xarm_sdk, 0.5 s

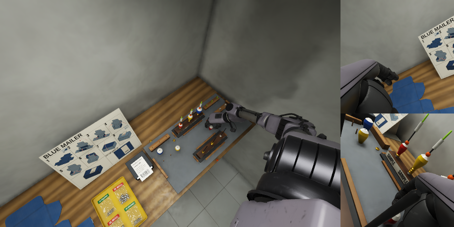R 234 -563 53, 3 1 -100, 94 34 3, 23, tips 15 20 124, 23 72 126, 5 43 75, -11 40 66, -27 37 60. L 450 340 395, 0 0 -100, -100 0 0, 96, tips 15 12 123, 26 -105 124, 5 -106 125, -16 -106 122, -40 -102 103. Base. Head -54 60. Camera 199 -54 987, 29 -40 -87, -81 -58 0
right.set_servo_cartesian([234.1, -562.6, 52.5, 178.2, -0.3, 109.7])
right.set_gripper_position(204)
right.move_thumb(15.1, 19.8, 124.4)
right.move_index(22.8, 72.3, 125.6)
right.move_middle(5.0, 43.3, 74.7)
right.move_ring(-11.3, 40.0, 66.5)
right.move_little(-27.0, 37.2, 59.8)
left.set_servo_cartesian([449.7, 340.0, 395.4, -180.0, 0.0, -90.0])
left.set_gripper_position(850)
left.move_thumb(15.0, 12.0, 123.1)
left.move_index(25.9, -105.4, 124.4)
left.move_middle(5.0, -106.2, 125.3)
left.move_ring(-16.1, -106.3, 121.7)
left.move_little(-39.7, -102.0, 103.2)
base.move(0.0, 0.0, 0.0)
head.move(-54.3, 60.3)

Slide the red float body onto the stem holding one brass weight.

right.set_servo_cartesian([234.2, -562.5, 52.5, 178.3, -0.2, 109.6])
right.set_gripper_position(115)
right.move_thumb(15.2, 27.0, 124.4)
right.move_index(22.5, 64.5, 125.6)
right.move_middle(5.0, 43.4, 75.0)
right.move_ring(-11.3, 39.3, 66.0)
right.move_little(-27.2, 37.6, 59.3)
left.set_servo_cartesian([449.5, 340.0, 395.6, -180.0, 0.0, -90.0])
left.move_thumb(15.0, 11.9, 123.1)
base.move(0.1, 0.2, 0.0)
